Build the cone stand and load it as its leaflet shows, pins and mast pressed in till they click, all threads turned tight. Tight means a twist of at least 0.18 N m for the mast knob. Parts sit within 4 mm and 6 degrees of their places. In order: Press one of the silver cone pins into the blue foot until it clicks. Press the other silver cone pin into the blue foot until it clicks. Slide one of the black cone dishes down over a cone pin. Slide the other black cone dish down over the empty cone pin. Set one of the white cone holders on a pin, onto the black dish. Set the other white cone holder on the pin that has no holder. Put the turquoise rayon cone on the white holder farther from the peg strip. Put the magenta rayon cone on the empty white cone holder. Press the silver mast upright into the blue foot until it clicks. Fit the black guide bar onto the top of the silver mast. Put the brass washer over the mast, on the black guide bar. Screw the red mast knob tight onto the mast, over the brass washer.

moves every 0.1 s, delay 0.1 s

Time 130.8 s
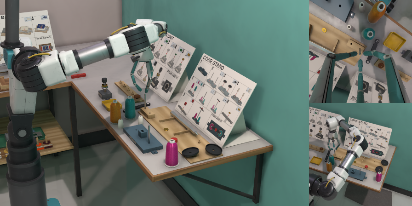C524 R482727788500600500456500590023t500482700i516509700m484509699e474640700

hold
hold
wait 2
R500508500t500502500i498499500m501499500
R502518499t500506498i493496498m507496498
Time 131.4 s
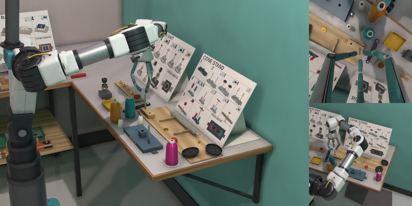C524 R482727788500600500456500590023t500482700i516509700m484509699e474640700

R502534499499500500500t500503500i498499500m501499500
R501544500t500503499i497499499m502499499
R499544500t500499501i502502501m499501501
R499535500500499500500
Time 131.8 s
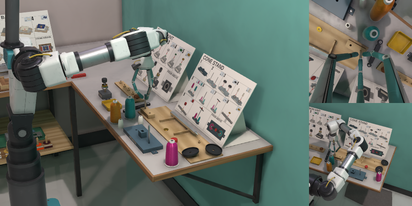C524 R483738788500600499456501590014t500486699i511506699m487507698e475645701

R498521500
R498510501
R498503501500500500500
hold
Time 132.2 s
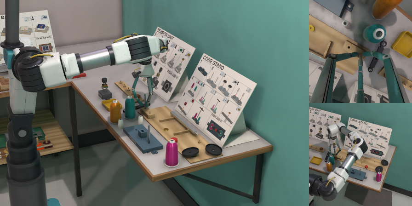C524 R482746788500600500455500589017t500485700i513508699m487508699e476650702

hold
R499499500t500503500i498499500m502499500
Rt500505500i496497500m504498500
Rt500506500m504498500
Rt500505500i496498500m504498500
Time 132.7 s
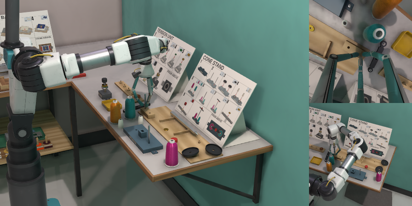C524 R482746788500600499455500590010t500489700i510506699m490506699e476650702

Rt500506500i496498500m504498500
Rt500506500i496498500m504497500
Rt500503498i496498498m503497498
Rt500506497i491495496m508495496
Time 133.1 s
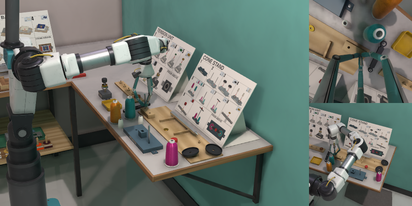C524 R482746788500600499455500590004t500493701i508505700m492505700e476650702

Rt500506497i492495496
hold
hold
R499490501
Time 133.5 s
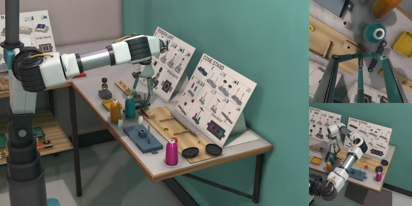C524 R482746788500600499455500590003t500493699i508504699m492505699e476650702

R499481500
R498472495
R496469487
R492473469
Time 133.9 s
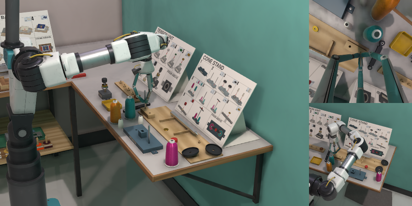C524 R482740787500600500455500590003t500493699i508504699m492505699e476647701

R489478451
R486486434500499500500e505482434
R485491425
R484497420
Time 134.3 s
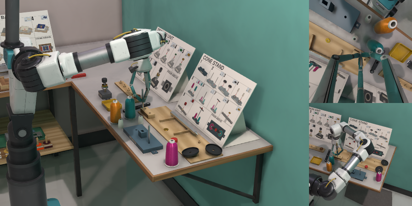C524 R480734772500600500455500589003t500493699i508504699m492505699e477641688

R483502421500499501500
R485508428
R486514439
R490518459499499500500
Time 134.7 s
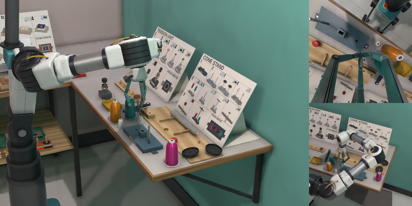C524 R475735747500600501454499589003t500493699i508504699m492505699e477639663

R494520477i492497497m508497497
R497515491
R498508498
hold
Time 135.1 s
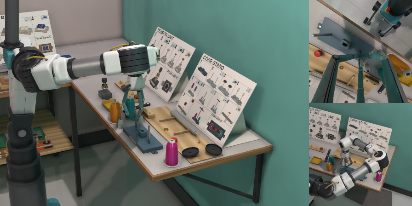C524 R474741738500600501454500589003t500494699i508505699m492505699e476642653

hold
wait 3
R499500500
R499501500
R500503500
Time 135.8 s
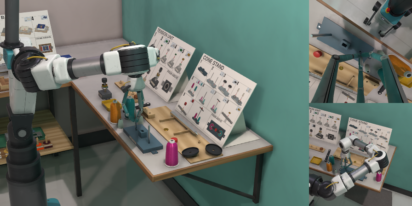C524 R474742738500600500453500589003t500494699i508505699m492505699e476642654

R499504500
R499504500
R499504499
R500503499
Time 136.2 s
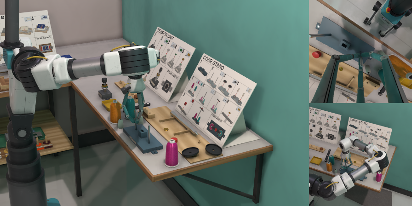C524 R474743738500600500453500589003t500494699i508505699m492505699e476643654

hold
hold
hold
hold
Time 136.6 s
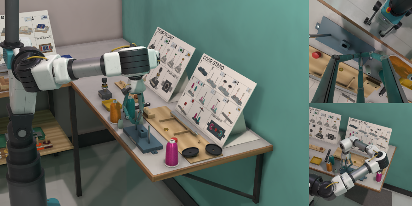C524 R474744738500600500453500589003t500494699i508505699m492505699e476644653

hold
R498501501t500508497i487494495m513494495
R498502501t500510496i485492494m515492494
R498504501
R499506500i485492493m515492493e500500499
R499506500e500500499
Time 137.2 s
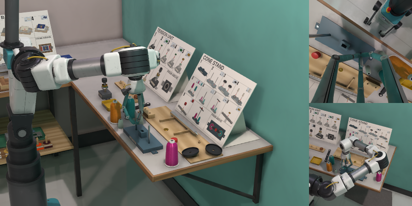C524 R474744738500600500454500589002t500495699i507505699m493505699e476644653

Rm515492494e500500499
hold
hold
hold
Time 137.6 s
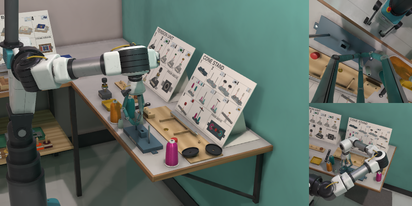C524 R474746738500600500453500589002t500495699i507504699m493505699e476643654

Ri485494494m515493494
R499499501
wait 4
R499499500
hold
hold
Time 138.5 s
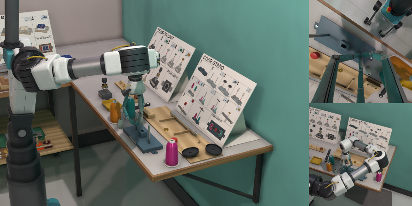C524 R474745738500600500453500589002t500495699i507505699m493505699e476643654

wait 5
Rt500505499i491496497m508496497
Rt500501500i499500500m501500500
Rt500499500i501500500m499500500
Rt500499500i501501500m499501500
Rt500498500i501501500m499501500
Rt500497500i502501500m498501500
Rt500493500i504502500m496502500
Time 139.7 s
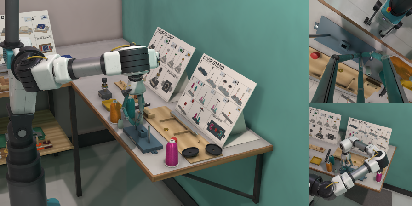C524 R474745738500600500453500589007t500493699i509506699m491507699e476643654

Rt500494500m497501500
Rt500496500i502501500m498500500
Rt500498500
hold
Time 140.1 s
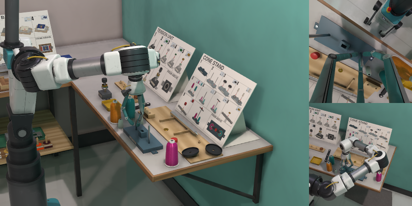C524 R474745738500600500453500589017t500486699i513508699m487508699e476643654

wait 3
R498500502
R498501502
hold
R499501502
R499500501
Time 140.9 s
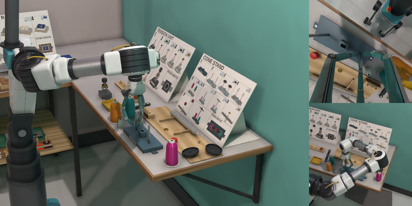C524 R474746738500600500453500589017t500485699i513508699m487508699e476644654

hold
hold
Rt500502500i498499500m502499500
Rt500504500i496497500m504498500
Rm504498500
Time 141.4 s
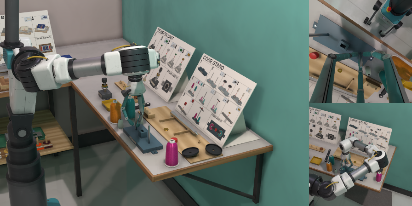C524 R474746738500600500453500589017t500485699i513508699m487507699e476644655

Rt500504500i496498500m504498500
Rt500504500i496498500m504498500
Rt500504500i496498500m504497500
Rt500504500i500500499m499500500
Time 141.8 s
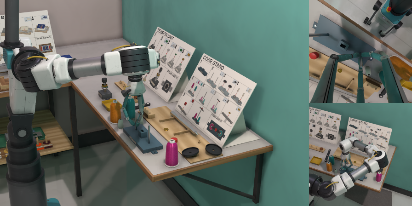C524 R474746738500600500453500589006t500491699i508505700m492505700e476644655

Rt500502499i495497498m504497498
Rt500505497i491495496m509495496
hold
Rt500505498
